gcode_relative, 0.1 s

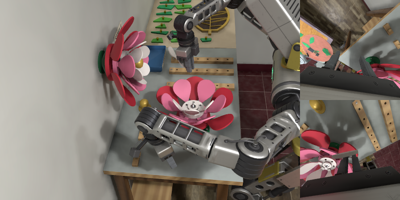R 434 -50 223, -12 3 -99, -25 -97 0, 13. L 415 407 212, -19 -14 -97, 61 -79 -1, 60. Base. Camera 209 1012 1086, 27 -67 -69, -95 -28 -10

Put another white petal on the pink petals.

T1 G91 G1 X-2.4 Y26.2 Z10.3 A-0.1 B0.1 C-1.3 S9.4
